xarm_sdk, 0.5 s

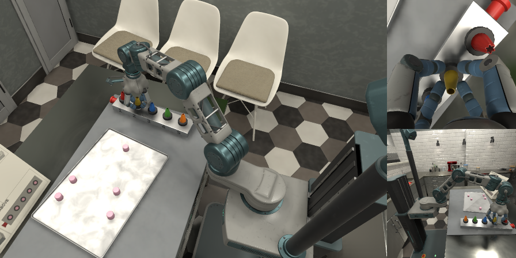R 644 -252 78, 0 0 -100, -29 -96 0, 35, tips 0 -27 157, 27 0 157, 0 27 157, -27 0 157. Base. Camera 228 496 993, 13 -59 -79, -96 -28 5
arm.set_servo_cartesian([644.4, -252.3, 77.8, -179.9, 0.0, -17.0])
arm.set_gripper_position(184)
arm.move_thumb(0.0, -27.1, 156.6)
arm.move_index(26.9, 0.0, 157.0)
arm.move_middle(0.0, 26.6, 157.1)
arm.move_ring(-26.5, 0.0, 157.4)
base.move(0.0, 0.0, 0.0)

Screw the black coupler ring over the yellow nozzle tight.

arm.set_servo_cartesian([644.3, -252.3, 77.6, -179.9, 0.0, -75.7])
arm.set_gripper_position(105)
arm.move_thumb(0.0, -24.6, 155.6)
arm.move_index(19.9, 0.0, 154.1)
arm.move_middle(0.0, 19.5, 154.1)
arm.move_ring(-20.0, 0.0, 155.1)
